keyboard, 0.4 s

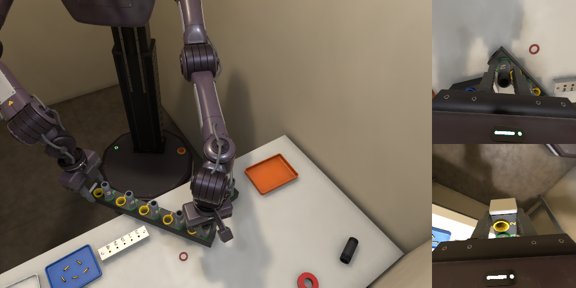R -299 789 458, 23 97 -8, 35 0 94, 45. L 24 742 331, 0 100 0, -94 0 -35, 30. Camera 820, 5 77 64, 100 -7 0

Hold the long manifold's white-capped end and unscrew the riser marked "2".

R> x10 L> f5 x30
